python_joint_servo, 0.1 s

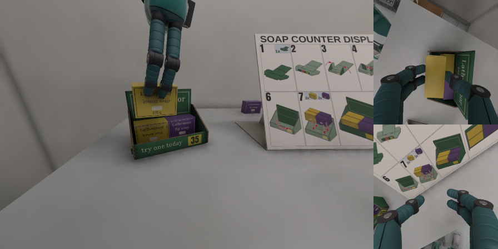R joints 87 83 -58 136 -114 61 -7, 480 -147 133, 55 33 -77, 11 -94 -33, 42, tips 0 -30 146, 12 29 147, -12 29 147. L joints 136 75 -104 129 -67 88 129, 350 223 144, -10 24 -97, 58 80 14, 30, tips 0 23 145, 12 -24 146, -12 -24 146. Torso joints 431. Base. Head 32 21. Camera 182 49 157, 80 49 -35, 52 -85 0
right.servo_j([1.518, 1.441, -1.016, 2.379, -1.990, 1.073, -0.123])
right.gripper.move(0.042)
right.move_thumb(0.000, -0.030, 0.146)
right.move_index(0.012, 0.029, 0.147)
right.move_middle(-0.012, 0.029, 0.147)
left.servo_j([2.381, 1.301, -1.810, 2.250, -1.165, 1.531, 2.258])
left.gripper.move(0.030)
left.move_thumb(0.000, 0.023, 0.145)
left.move_index(0.012, -0.024, 0.146)
left.move_middle(-0.012, -0.024, 0.146)
torso.move(0.431)
base.move(0.000, 0.000, 0.000)
head.move(0.551, 0.359)

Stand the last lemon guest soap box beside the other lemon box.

right.servo_j([1.516, 1.443, -1.016, 2.380, -1.991, 1.069, -0.123])
right.move_middle(-0.012, 0.029, 0.146)
left.servo_j([2.382, 1.298, -1.810, 2.249, -1.163, 1.532, 2.259])
left.gripper.move(0.015)
left.move_thumb(0.000, 0.009, 0.141)
left.move_index(0.012, -0.013, 0.143)
left.move_middle(-0.012, -0.013, 0.143)
base.move(0.000, 0.000, 0.022)
